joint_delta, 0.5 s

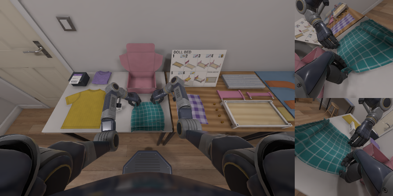R joints -5 38 6 46 34 -88 -97, 525 -77 794, 0 2 -100, -9 100 2, 16, tips 15 33 123, 21 62 125, 4 66 125, -12 62 122, -28 64 109. L joints -9 27 15 63 32 -86 -87, 503 96 793, 1 -3 -100, -17 99 -3, 11, tips 16 -37 122, 21 -62 124, 4 -64 124, -12 -63 122, -27 -65 109. Torso joints 637. Base. Head 0 56. Camera 102 0 1486, 56 0 -83, 0 -100 0

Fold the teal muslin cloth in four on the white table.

R500501501491501505496484t501510498i500494499m500496499r500497500l500497500 L500499499498497501500499t500499500i500501500m500500501r500502500l500502500 B500500500
